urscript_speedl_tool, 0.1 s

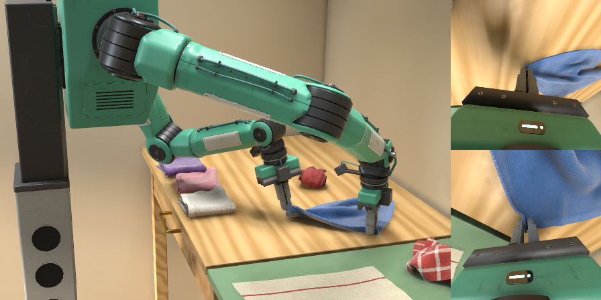R 370 690 1543, 3 100 6, 45 -7 89, 10. L 162 662 1634, 24 97 -7, 91 -20 35, 3. Base. Camera 846, 0 30 95, 100 0 0

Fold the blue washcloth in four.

speedl(in_tool([0.001, 0.010, -0.002, -0.03, 0.03, 0.00]), a=5) # right
rq_move(240) # right
speedl(in_tool([0.000, 0.000, 0.000, 0.00, 0.00, 0.00]), a=5) # left
rq_move(248) # left
set_base([0.000, 0.000, 0.00])
